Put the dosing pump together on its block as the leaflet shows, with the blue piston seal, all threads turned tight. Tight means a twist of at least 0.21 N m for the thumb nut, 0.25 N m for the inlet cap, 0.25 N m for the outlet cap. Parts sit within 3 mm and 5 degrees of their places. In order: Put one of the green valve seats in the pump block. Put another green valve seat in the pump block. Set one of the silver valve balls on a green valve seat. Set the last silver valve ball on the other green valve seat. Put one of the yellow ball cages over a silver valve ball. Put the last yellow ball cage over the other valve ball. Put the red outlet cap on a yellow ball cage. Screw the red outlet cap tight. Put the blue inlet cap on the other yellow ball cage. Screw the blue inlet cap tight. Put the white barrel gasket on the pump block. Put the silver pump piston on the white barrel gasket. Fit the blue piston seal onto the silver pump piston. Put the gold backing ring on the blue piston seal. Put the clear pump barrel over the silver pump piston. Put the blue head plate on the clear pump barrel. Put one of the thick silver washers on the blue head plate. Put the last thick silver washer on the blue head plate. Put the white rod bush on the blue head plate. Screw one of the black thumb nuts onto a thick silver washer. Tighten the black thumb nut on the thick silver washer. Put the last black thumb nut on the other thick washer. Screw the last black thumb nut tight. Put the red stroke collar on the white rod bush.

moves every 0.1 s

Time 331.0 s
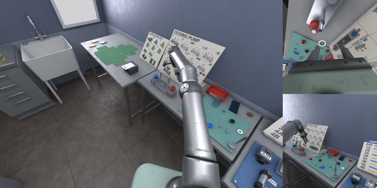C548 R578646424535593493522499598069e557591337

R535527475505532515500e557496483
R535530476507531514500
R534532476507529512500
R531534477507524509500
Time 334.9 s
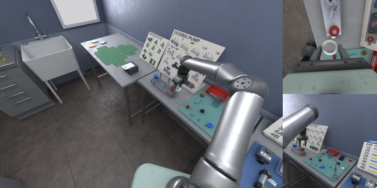C548 R563649403498600505582499557055e586566316

R448491521504503503500
R451495525504503503500e474510520
R456503530503503503500e473519523
R466510534502503502500e471527526
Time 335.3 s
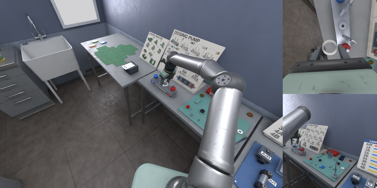C548 R541647414493599510585500552055e574570325

R482517535
R500522533501500500500
R513521527
R520517522
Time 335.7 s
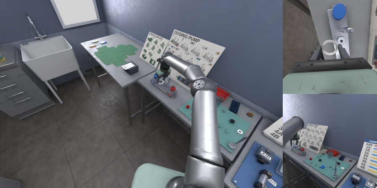C548 R538655427493599511586501551055e563585334

R523512519
R521510517
R514513510
R505516504
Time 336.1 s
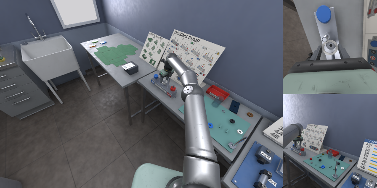C548 R547660435492599511586501551055e558597338

R501510501
R499504500
R500501500
hold
